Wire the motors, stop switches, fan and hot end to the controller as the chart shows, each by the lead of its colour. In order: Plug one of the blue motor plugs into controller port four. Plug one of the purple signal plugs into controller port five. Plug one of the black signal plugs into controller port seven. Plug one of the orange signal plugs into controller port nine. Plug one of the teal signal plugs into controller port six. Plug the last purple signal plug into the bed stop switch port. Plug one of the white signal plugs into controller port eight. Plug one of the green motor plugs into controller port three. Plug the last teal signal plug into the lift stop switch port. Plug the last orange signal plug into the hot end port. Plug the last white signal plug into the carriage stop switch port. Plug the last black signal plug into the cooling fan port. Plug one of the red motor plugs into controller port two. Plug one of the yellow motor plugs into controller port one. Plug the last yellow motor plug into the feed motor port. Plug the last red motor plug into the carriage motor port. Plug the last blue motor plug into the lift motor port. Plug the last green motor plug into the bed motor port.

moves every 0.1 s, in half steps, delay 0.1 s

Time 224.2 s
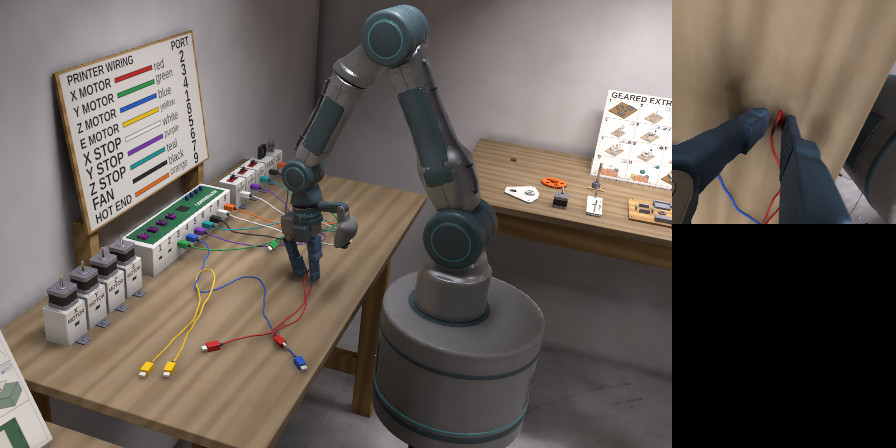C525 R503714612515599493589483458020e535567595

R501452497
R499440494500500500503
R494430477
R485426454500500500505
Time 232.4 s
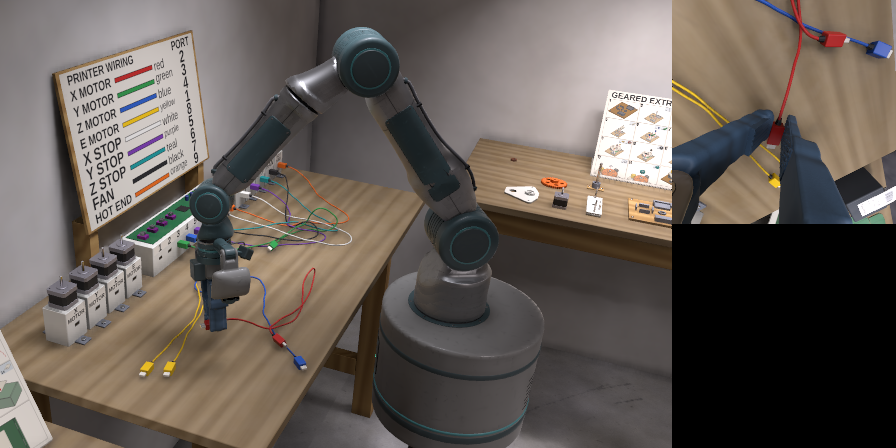C525 R457703544507598484541483410014e521573565

R465482598498530499500
R466492602500530500500
R466498601500532500500
R466498601500532500500
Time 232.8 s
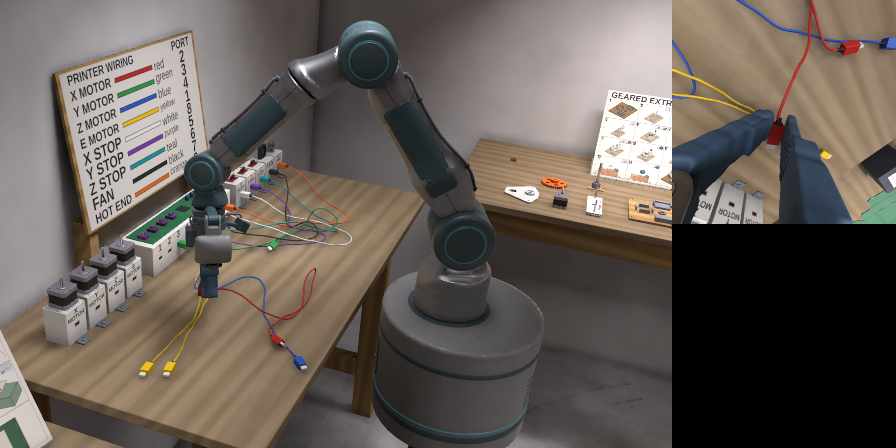C525 R450698563504598481520481404014e520572574

R465498602500532500500
R465496601500532500500
R465498601500532500500
R464498601500532502500
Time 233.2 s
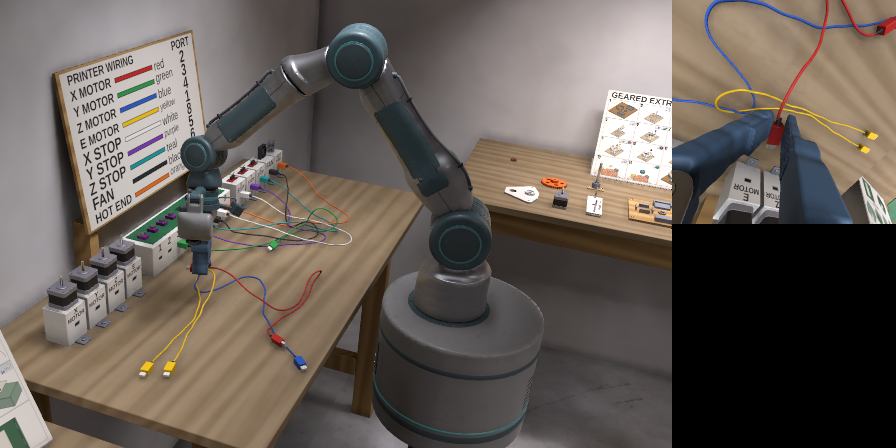C525 R442698585500598480496480402014e516576585

R464500600500530502500
R465504597500530502500
R466520581500524502500
R469534559501514502500
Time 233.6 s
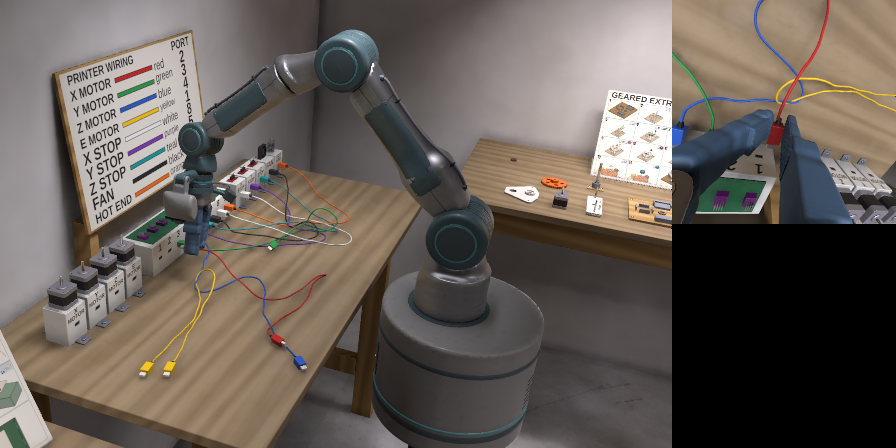C525 R433699607494598479473479406014e512581595

R474540536
R482534521
R490520508
hold
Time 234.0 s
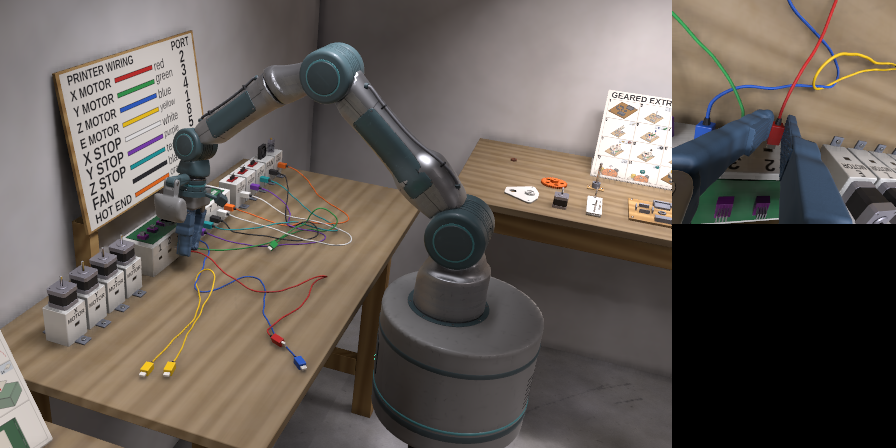C525 R427707616493598480468479408014e506589601

R501498497500502500500
hold
R502498499500500500500
hold
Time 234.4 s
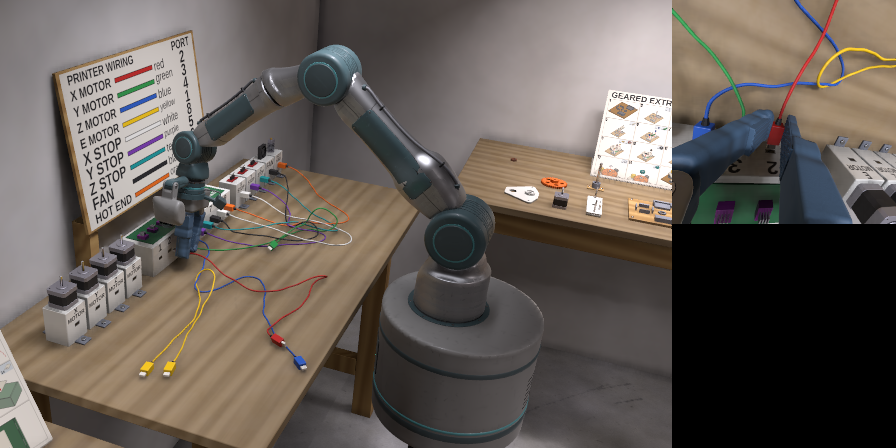C525 R427708616493598480467479408014e505590601

hold
R503496497
hold
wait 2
R496500499
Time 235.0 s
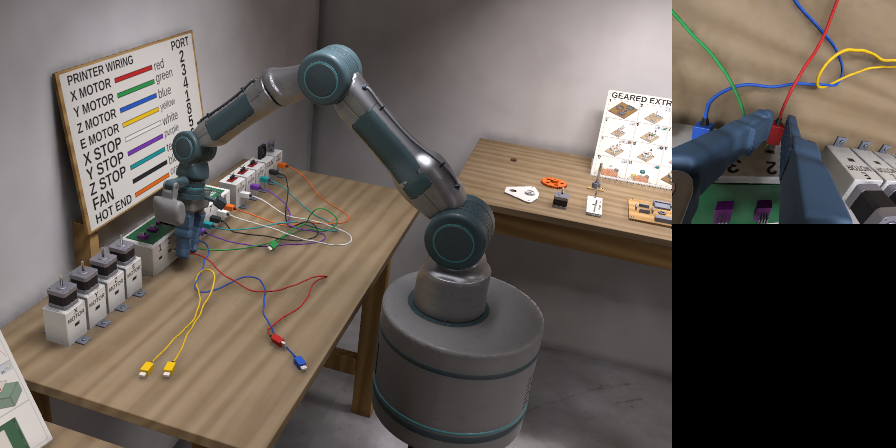C525 R427708616493598480467479408014e505589601

R491504499501500497500
R487502500
R489498504504500499500
R493496505508500499500
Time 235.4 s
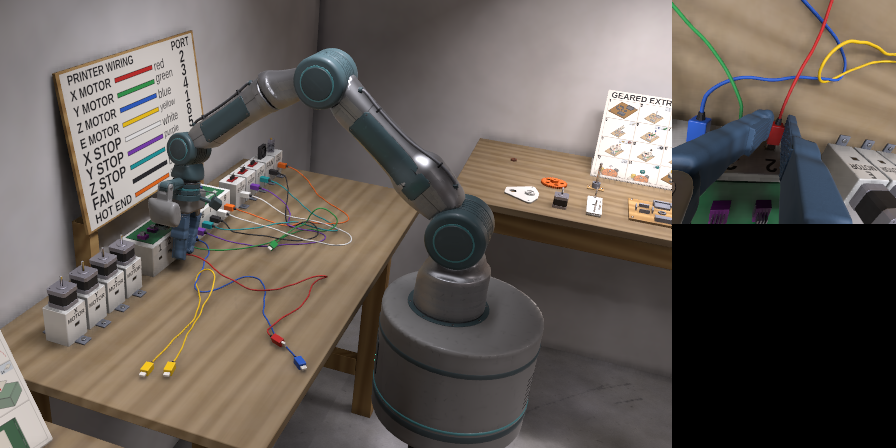C525 R424708616494598481467480408014e503591601

R494498502
R494496502495500504500
R492496501484498508500
R487496505491498505500
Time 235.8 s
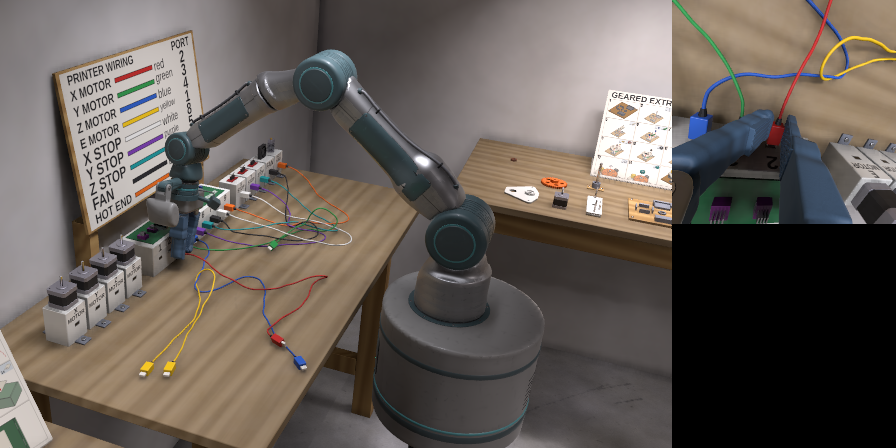C525 R424708617494598480467479408014e502592601

R483498506504500499500
R479498505
R475500507
R479500505
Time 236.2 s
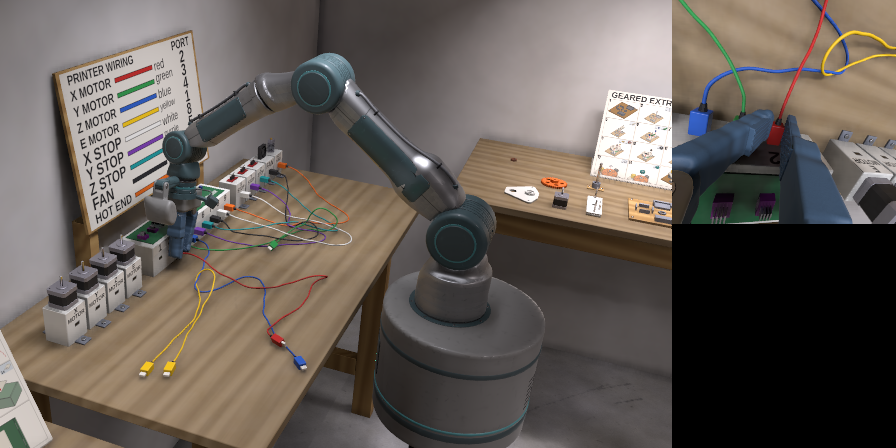C525 R422708617495598480467479408015e501594602

hold
hold
R491498503
R498496501501500504510
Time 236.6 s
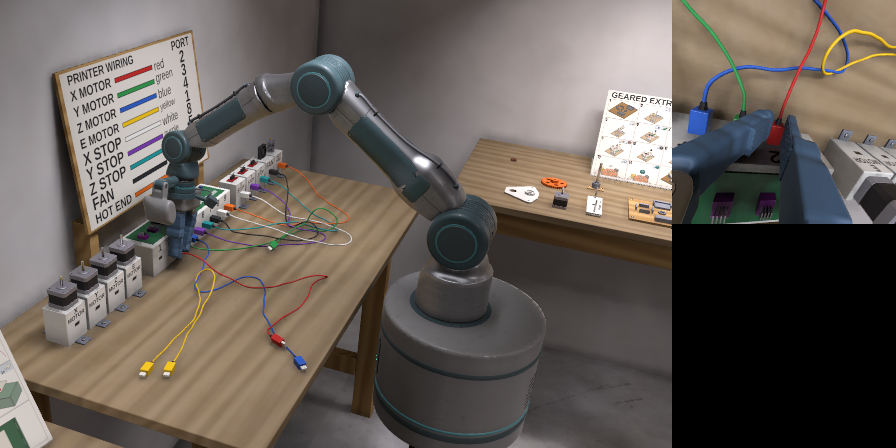C525 R422708617495598479467479408014e500595602

R500496500501500504504
hold
hold
hold
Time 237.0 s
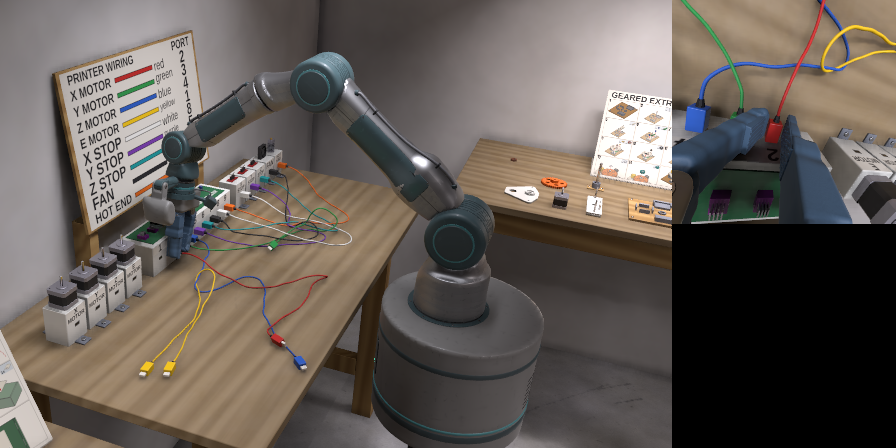C525 R421708617494598480467479408019e501594602

hold
R504494501
R506482500
R509470501500500500503
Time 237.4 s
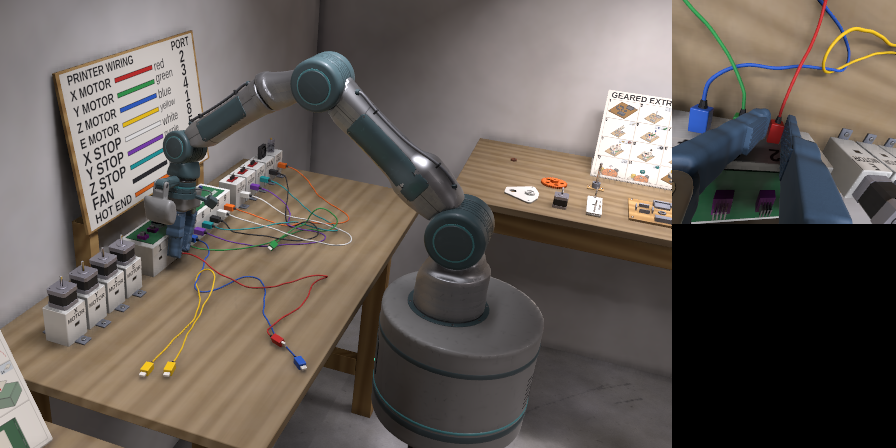C525 R422708617493598480467479408018e502593602

R518458498
R525456487500496500505
R521464463502484499500
R515480438502472499500
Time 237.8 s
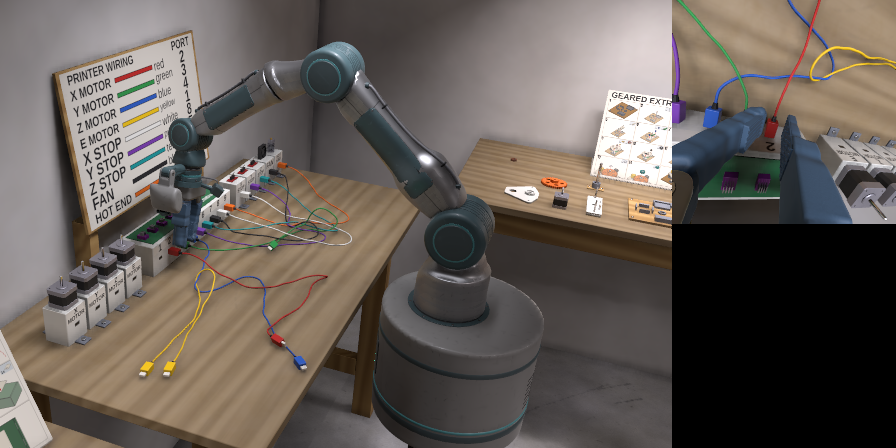C525 R426700616493598480470479407024e506588600

R507492425500466500500
R505494425500464500500
R504496424502464500500
R505498425502464498503
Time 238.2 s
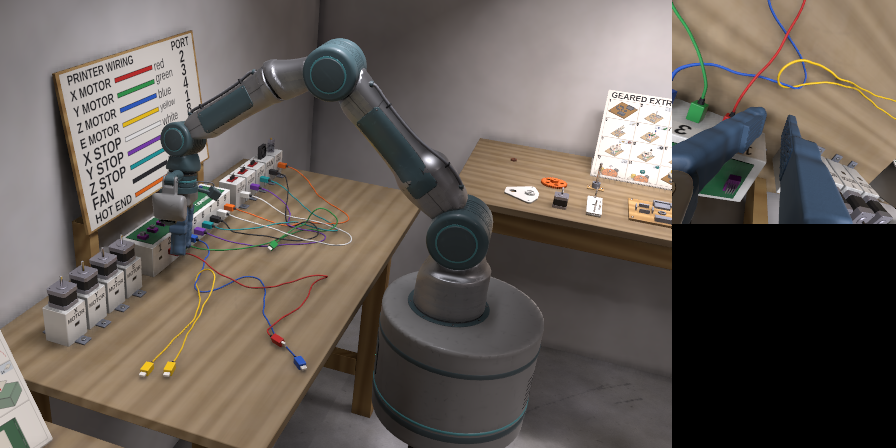C525 R427698600499598480494480402024e507585593

R504498426500464498500
R504498426500464500500
R505498426500464500500
R506498426500464500500
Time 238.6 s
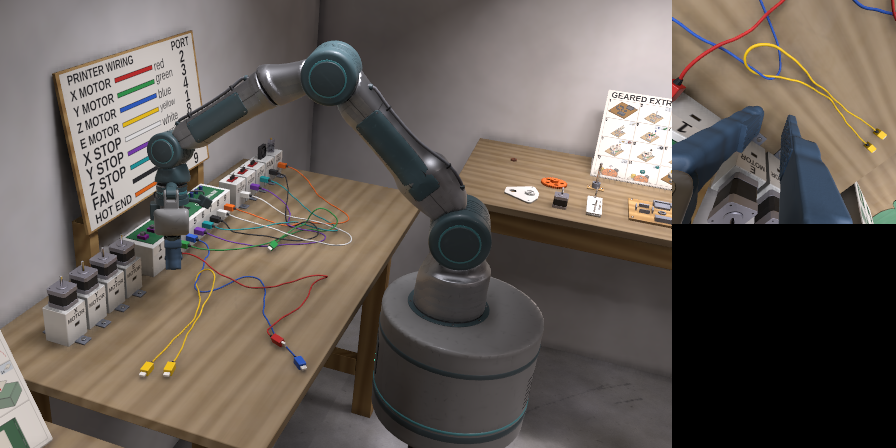C525 R428698584505598482521481404027e506584585

R505498427500464500500
R503498427499464502500
R502496427499464502503
R503496428500464500500
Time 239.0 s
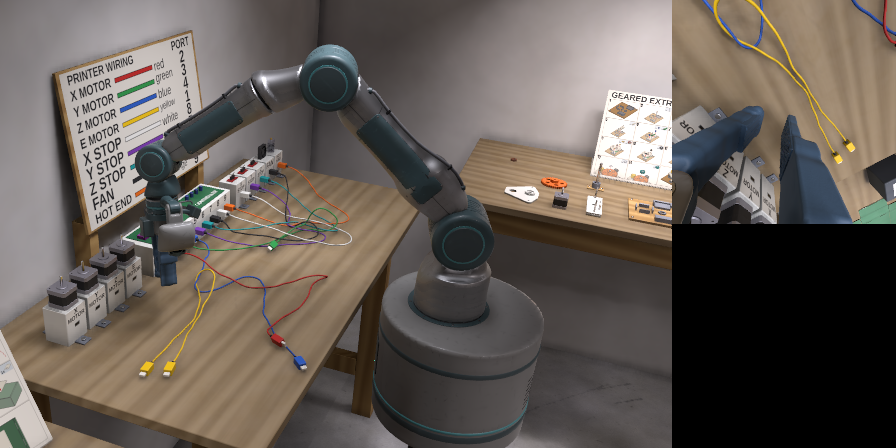C525 R428698568509598484547482414027e505585577

R503498428500464500500
R504498427500464500500
R505496427500464500500
R504496428499464501500
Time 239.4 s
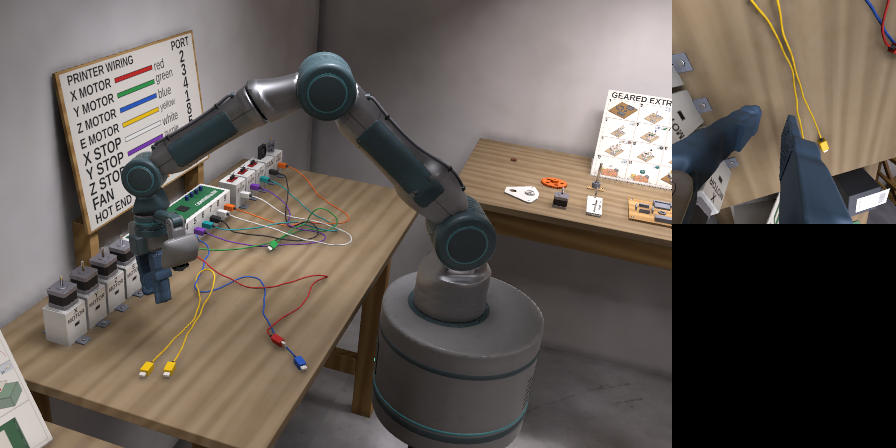C525 R428698552513598488569482430030e503586568

R505498429499462501500
R504498429500464500500
R504498429501464502503
R503502428499464503500
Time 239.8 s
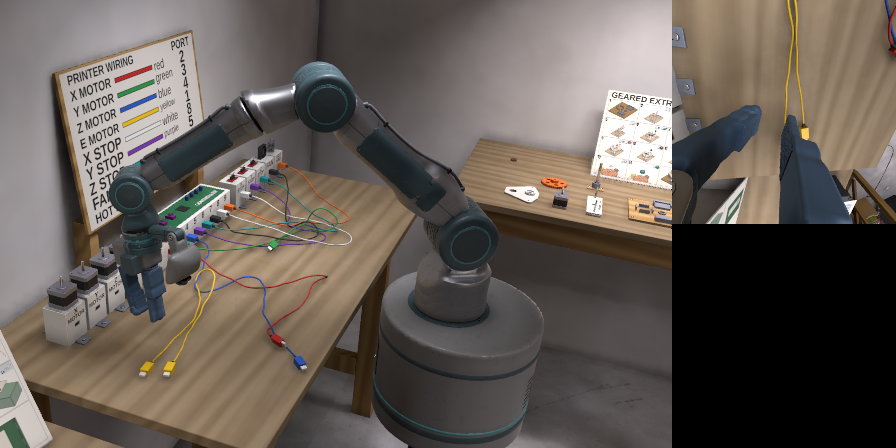C525 R429698536515598492586482451030e502589560

R504508430498466501500
R504512437500470500500
R502506463500480500500
R503500489
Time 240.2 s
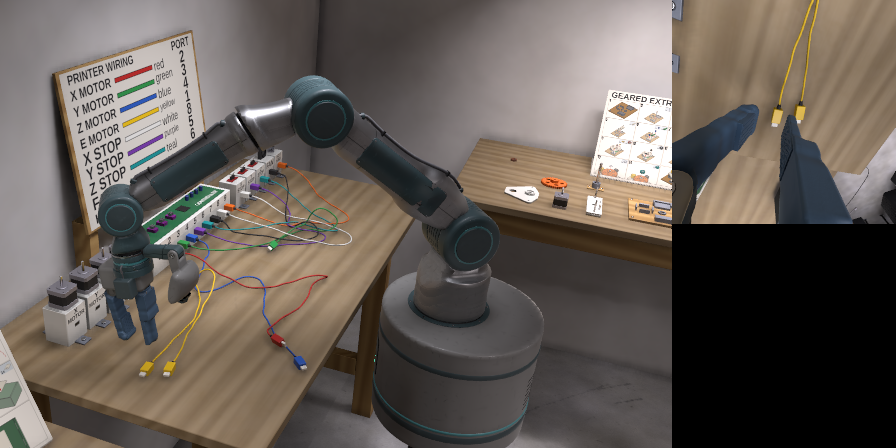C525 R429701521517599496595483474033e500593551

hold
hold
hold
hold
hold
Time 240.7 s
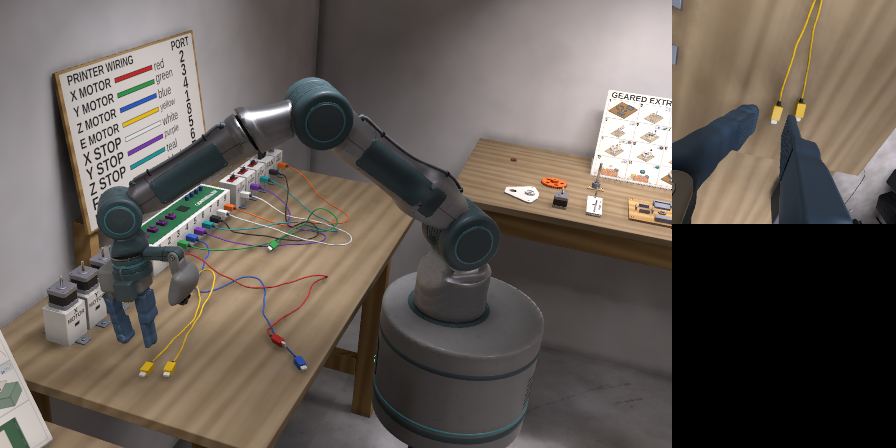C525 R429701521517599496595483475033e500594550

R503496503
hold
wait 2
R509520502500500500494
R515540502501498502491
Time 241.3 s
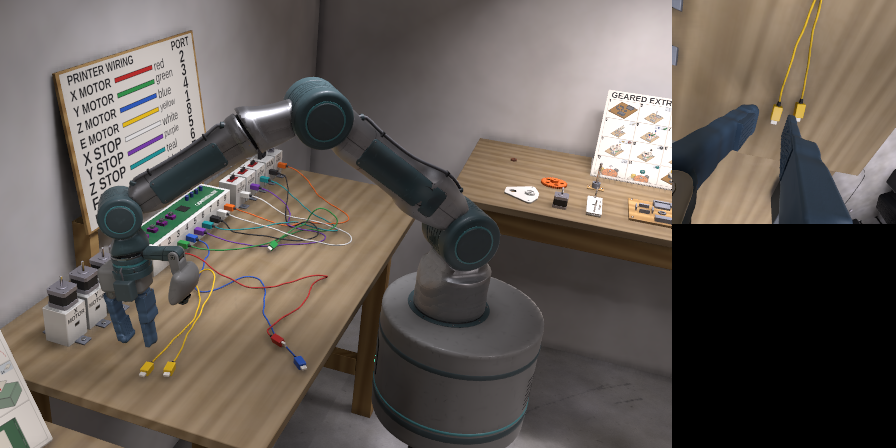C525 R429701521517599496595483475033e500594550

R515548500
R511542501500498500500
R507536502
R504528501
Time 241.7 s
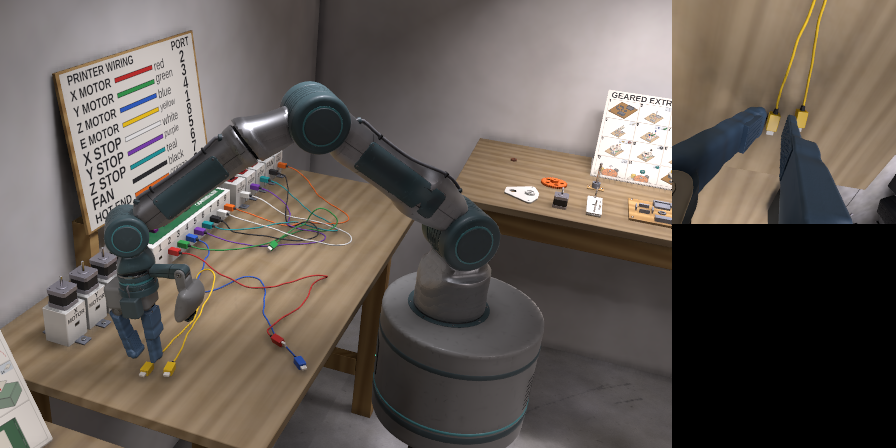C525 R432710521516599496596483476024e498596549

R502522500
R500518500498500500489
R499508502
R497500503
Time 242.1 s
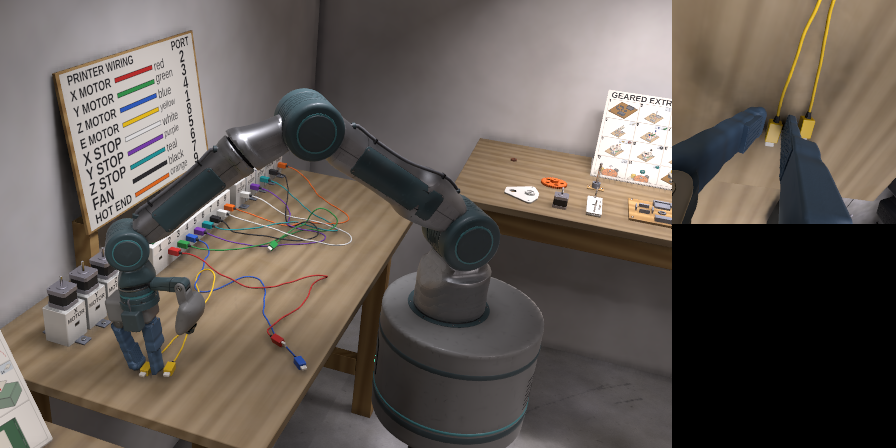C525 R432716521517599496596483476024e496599549

R497500503500500502484
hold
hold
hold
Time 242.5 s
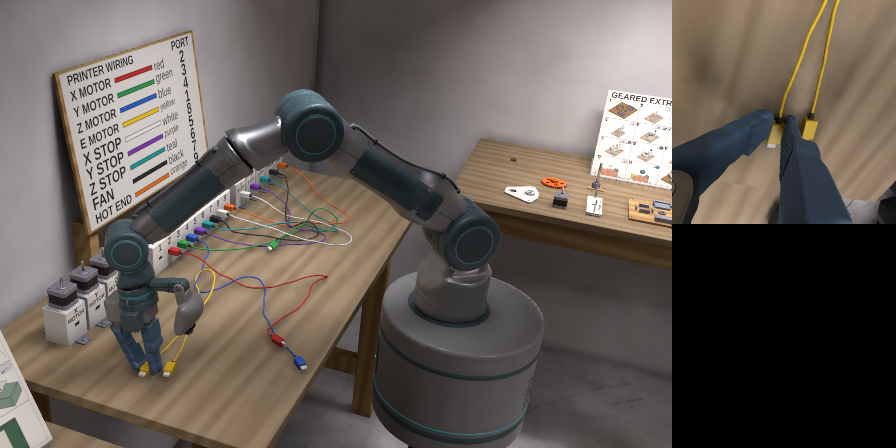C525 R431716521516599496596483476015e496599549

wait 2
R501478506500502500500
R501452512500508500500
R501426520500516500500
R502418531500520500500
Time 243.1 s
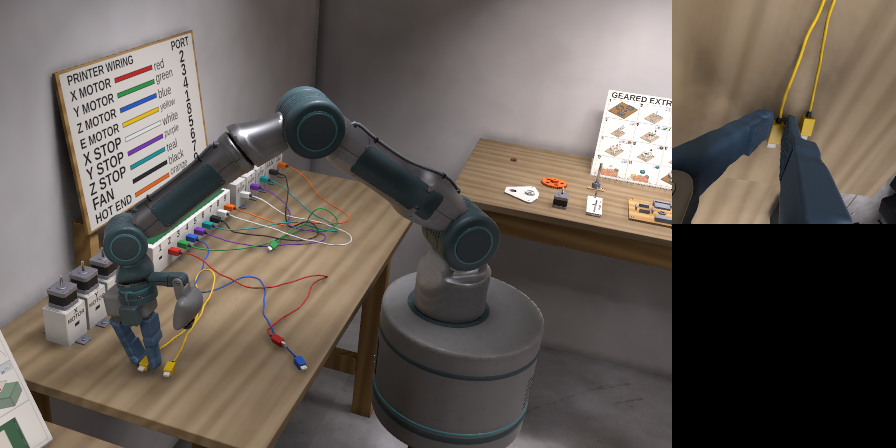C525 R431712522516599495595483474015e498597550

R502436546499528498500
R501460557499536498500
R502482565499538498500
R501492567500538500500
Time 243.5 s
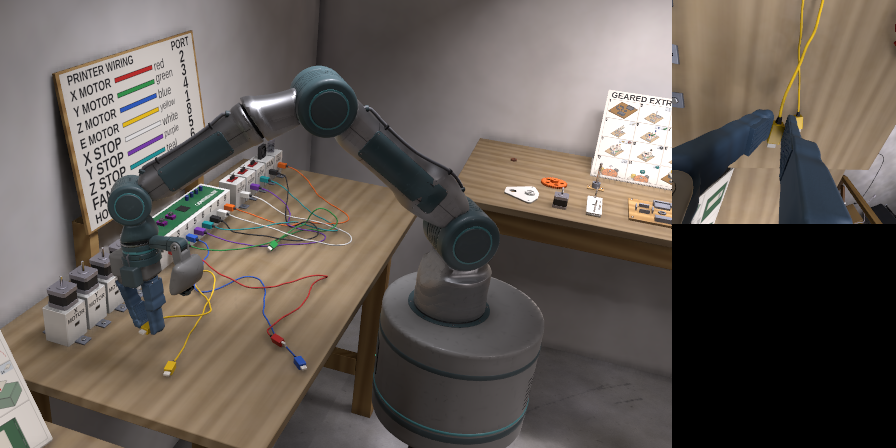C525 R430699531515598492587482454015e502589557

R502496567500538500500
R501496566500538500500
R500498565500538500500
R499498568500536500500
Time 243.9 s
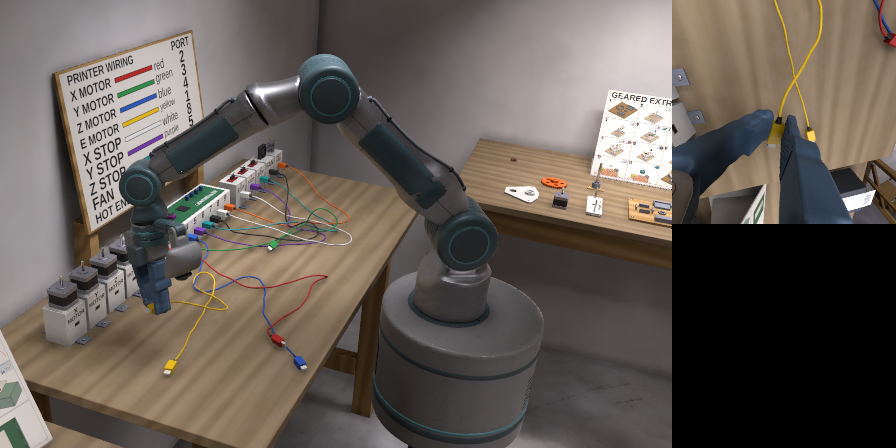C525 R430698546513598487570482431015e504586565

R501498568500536500500
R500496568500538500500
R499496567500538500500
R500498566498538499500
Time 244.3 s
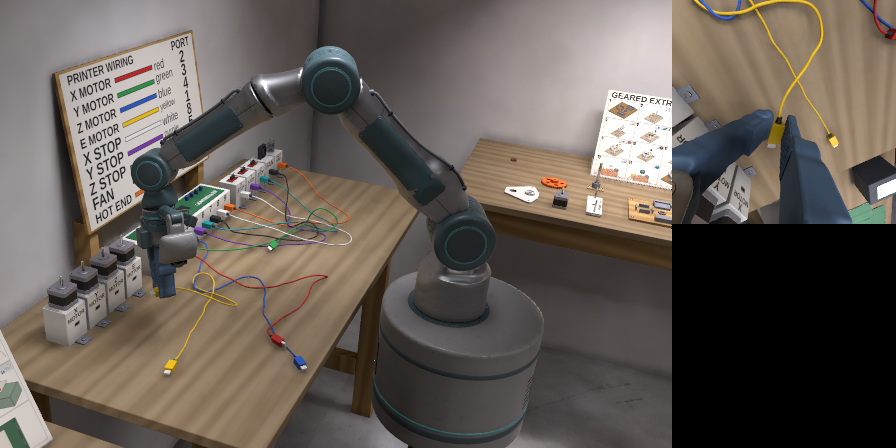C525 R429698560509598484548481414015e505584573

R500498566498538499500
R500496568499538502500
R501496567499538502500
R502496566500538500500
